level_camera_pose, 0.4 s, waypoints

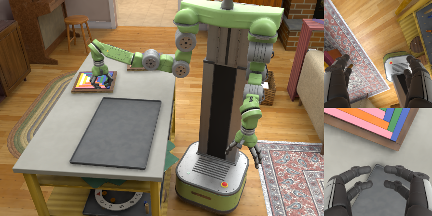R -372 963 1627, 0 100 0, 93 0 38, 25, tips 18 -21 131, 18 20 130, -18 20 130, -18 -20 130. L 355 1015 1066, 0 100 0, -80 1 60, 126, tips 18 74 147, 18 -74 147, -18 -74 147, -18 74 147. Base. Camera 1848, -1 57 82, 100 2 0
R407741657500600500593500538025t500500500i500500500m500500500r500500500 L589754516500600500420501560126t500500500i500500500m500500500r500500500 B500500500

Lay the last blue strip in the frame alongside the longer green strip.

R407741656500600500592500539024m500499500 L589754517500600500420501560126
